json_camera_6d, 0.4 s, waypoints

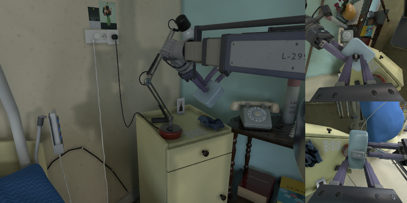R 240 -63 911, -65 76 4, -63 -51 -58, 40. L 217 -63 857, 64 50 58, -13 82 -56, 23. Camera 1243, -2 -96 -28
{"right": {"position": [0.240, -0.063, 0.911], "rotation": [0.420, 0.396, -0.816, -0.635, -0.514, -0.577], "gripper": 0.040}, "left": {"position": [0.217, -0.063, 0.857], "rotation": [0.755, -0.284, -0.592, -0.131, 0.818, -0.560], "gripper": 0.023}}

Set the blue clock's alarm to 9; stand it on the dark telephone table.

{"right": {"position": [0.240, -0.063, 0.911], "rotation": [0.420, 0.396, -0.817, -0.633, -0.517, -0.576], "gripper": 0.030}, "left": {"position": [0.219, -0.061, 0.859], "rotation": [0.759, -0.279, -0.588, -0.139, 0.813, -0.565], "gripper": 0.000}}
